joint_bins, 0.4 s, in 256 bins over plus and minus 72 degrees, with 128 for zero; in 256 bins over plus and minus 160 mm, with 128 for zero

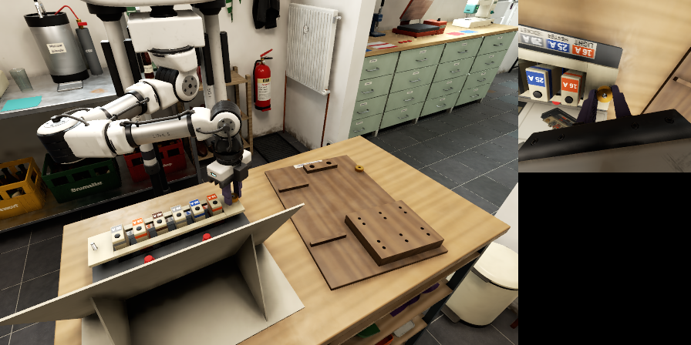R joints 54 86 -84 132 91 -97 -136, 592 69 91, 0 0 -100, -54 84 0, 26. Torso joints 671. Base. Camera 1137 -43 579, -76 26 -60, 33 94 -1

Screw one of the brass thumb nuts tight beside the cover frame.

128 130 127 128 129 129 212 1 128 128 128 128
